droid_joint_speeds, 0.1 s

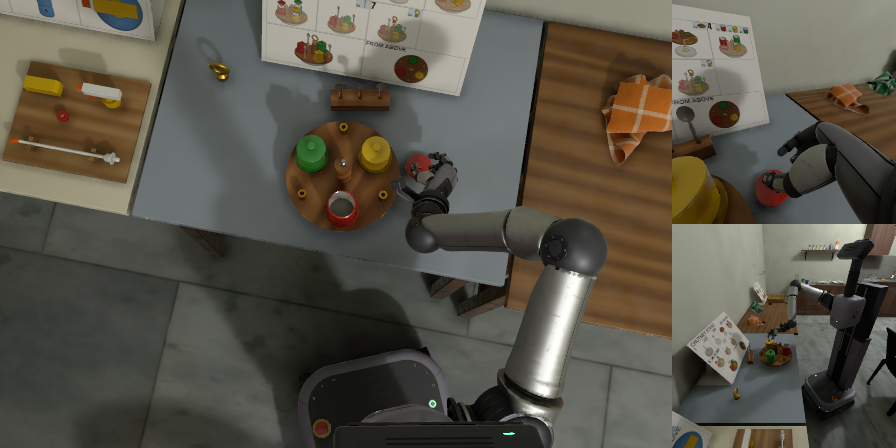R joints 121 29 28 116 38 66 15, 557 -173 75, 66 23 -71, 32 -95 -1, 15, tips 13 20 105, 13 59 105, 6 36 62, -8 34 55. Torso joints 696. Base. Camera 210 71 1411, 19 -4 -98, -21 -98 0

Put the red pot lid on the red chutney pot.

[-0.24, -0.07, -0.01, -0.13, -0.14, 0.01, 0.14, 0.82, 0.000, 0.000, 0.000, 0.000, 0.000, 0.000, 0.000, 0.000, 0.000, 0.000, 0.000, 0.000, 0.000, 0.000, 0.000, 0.00]
